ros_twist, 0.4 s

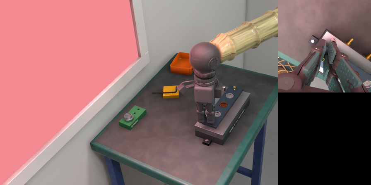R 696 98 891, 0 0 -100, 49 -87 0, 8. Camera 120 808 1746, 61 -49 -62, -69 -71 -13

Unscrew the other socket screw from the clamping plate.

twist: {linear: {x: -0.012, y: 0.013, z: 0.000}, angular: {x: 0.00, y: 0.02, z: 1.37}}
gripper: {position: 0.023}
